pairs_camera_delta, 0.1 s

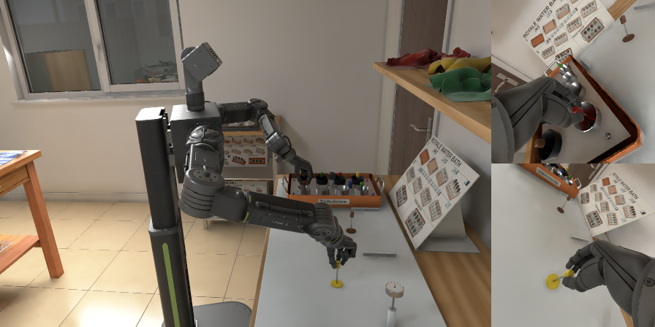R 253 274 1018, 5 93 35, 75 -27 61, 14, tips 13 26 105, 20 53 106, 5 53 106, -9 33 56, -18 33 50. L 243 76 1517, 14 94 33, -98 8 18, 8, tips 13 -27 105, 20 -48 106, 6 -48 106, -8 -35 48, -18 -35 43. Base. Camera 709, -6 -94 -35

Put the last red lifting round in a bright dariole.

R: position x=+0 y=+1 z=+0 rotation rx=+0.0 ry=+0.1 rz=-0.1 grip=-14 thumb thumb_x=+0 thumb_y=+5 thumb_z=+0 index index_x=+0 index_y=-6 index_z=+0 middle middle_x=+0 middle_y=-6 middle_z=+0 ring ring_x=+0 ring_y=+0 ring_z=+0 little little_x=+0 little_y=+0 little_z=+0 | L: position x=+0 y=+4 z=+2 rotation rx=+0.0 ry=+0.0 rz=-0.1 grip=+2 thumb thumb_x=+0 thumb_y=+0 thumb_z=+0 index index_x=+0 index_y=-2 index_z=+0 middle middle_x=+0 middle_y=-2 middle_z=+0 ring ring_x=+0 ring_y=+1 ring_z=+1 little little_x=+0 little_y=+0 little_z=+0 | base forward=+0 left=+0 turn_left=+0.0
